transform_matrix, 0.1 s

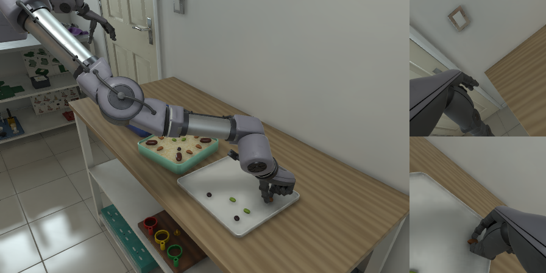R 493 -632 19, 0 0 -100, 100 4 0, 1, tips 15 34 125, 21 57 126, 5 43 74, -11 40 66, -27 37 59. L 454 443 250, 0 0 -100, -100 0 0, 96, tips 15 12 123, 26 -105 124, 5 -106 125, -16 -106 122, -40 -102 103. Base. Camera -62 -1054 613, 52 69 -51, 80 -60 1
right matrix: -0.041 0.999 0.002 0.493 0.999 0.041 0.001 -0.632 0.001 0.002 -1.000 0.019; gripper: 0.001; thumb: 0.015 0.034 0.125; index: 0.021 0.057 0.126; middle: 0.005 0.043 0.074; ring: -0.011 0.040 0.066; little: -0.027 0.037 0.059
left matrix: -0.002 -1.000 0.000 0.454 -1.000 0.002 -0.001 0.443 0.001 0.000 -1.000 0.250; gripper: 0.096; thumb: 0.015 0.012 0.123; index: 0.026 -0.105 0.124; middle: 0.005 -0.106 0.125; ring: -0.016 -0.106 0.122; little: -0.040 -0.102 0.103
base: 0.000 0.000 0.000

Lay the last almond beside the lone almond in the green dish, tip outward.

right matrix: -0.040 0.999 -0.001 0.492 0.999 0.040 0.001 -0.632 0.001 0.000 -1.000 0.019; gripper: 0.000; thumb: 0.015 0.036 0.124; index: 0.021 0.055 0.125; middle: 0.005 0.043 0.072; ring: -0.011 0.040 0.064; little: -0.027 0.037 0.058
left matrix: -0.002 -1.000 0.000 0.454 -1.000 0.002 -0.001 0.443 0.001 0.000 -1.000 0.251
